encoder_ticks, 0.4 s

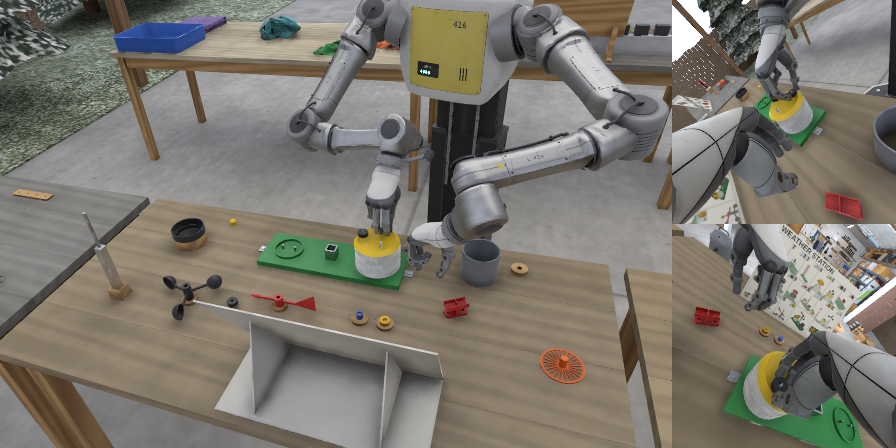R joints 46 20 -71 116 14 -97 80, 533 51 120, 0 0 -100, 99 14 0, 18, tips 16 33 134, 26 68 134, 6 65 134, -11 46 60. L joints 60 57 -64 92 112 -62 -61, 627 216 131, -1 0 -100, 12 99 0, 33, tips 15 -26 134, 26 -75 135, 7 -75 136, -11 -44 71. Torso joints 792. Base. Camera 1369 545 847, -64 -50 -59, -57 82 -7
2576,2278,1245,3364,2205,942,2956,18,16,33,134,26,68,134,6,65,134,-11,46,60,2727,2697,1316,3093,3319,1342,1352,33,15,-26,134,26,-75,135,7,-75,136,-11,-44,71,792,0,0,2048

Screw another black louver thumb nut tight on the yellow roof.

2578,2276,1245,3363,2203,941,2957,21,15,31,134,26,72,134,6,68,134,-11,46,60,2727,2697,1316,3093,3319,1342,1352,33,15,-26,134,26,-75,135,7,-75,135,-11,-44,72,792,0,0,2048
